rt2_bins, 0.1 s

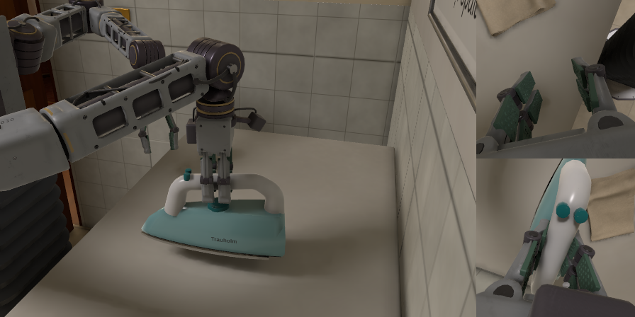R 638 22 165, 0 0 -100, -21 98 0, 28. L 391 290 96, 25 -35 -90, -81 -59 1, 56. Camera 872 -640 584, -25 85 -46, 96 28 0

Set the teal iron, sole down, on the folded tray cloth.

0 119 143 128 127 128 145 255 128 128 128 128 128 128 128
